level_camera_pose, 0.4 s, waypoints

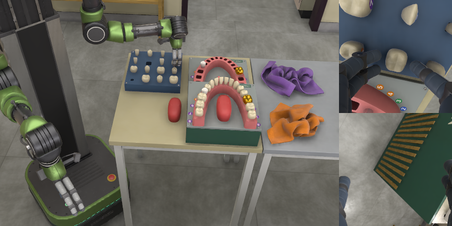R -291 990 610, 33 85 -41, 53 -53 -67, 126, tips 0 -75 146, 12 74 147, -12 74 147. L 39 1093 1441, 0 100 0, -11 0 99, 40, tips 0 29 145, 12 -28 147, -12 -28 147. Base. Camera 1153, 1 71 70, 100 -1 0
R427748402533585459553447433126t500500500i500500500m500500500 L510773610500600500489500599040t500500500i500500500m500500500 B500500500

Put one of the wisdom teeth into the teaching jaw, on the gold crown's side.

L509775610500600500487500599040
